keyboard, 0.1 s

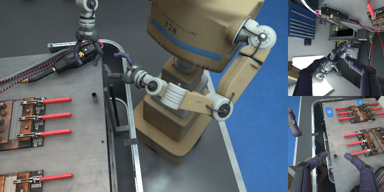R -222 877 667, -6 80 -60, -100 0 10, 45, tips 0 -32 146, 0 30 147. L -116 832 637, -74 20 64, -62 15 -77, 46, tips 0 32 146, 0 -31 147. Camera 1163, 1 87 50, 100 -2 0

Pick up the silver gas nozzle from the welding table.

R> f9 L> f9 x1
